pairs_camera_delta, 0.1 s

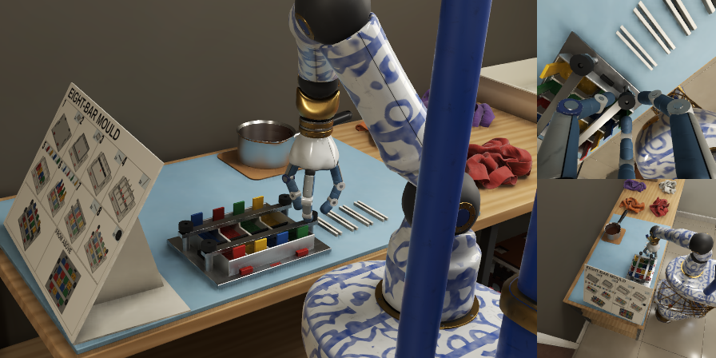R 78 54 1382, -3 91 42, 74 30 -60, 39, tips 0 -28 146, 24 13 147, -24 13 146. Base. Camera 701, 4 -91 -41

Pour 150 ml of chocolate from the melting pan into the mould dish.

position x=+0 y=-9 z=-4 rotation rx=+0.0 ry=+0.0 rz=-0.1 grip=+1 thumb thumb_x=+0 thumb_y=-1 thumb_z=+0 index index_x=+0 index_y=+0 index_z=+0 middle middle_x=+0 middle_y=+0 middle_z=+0 | base forward=+0 left=+0 turn_left=+0.0
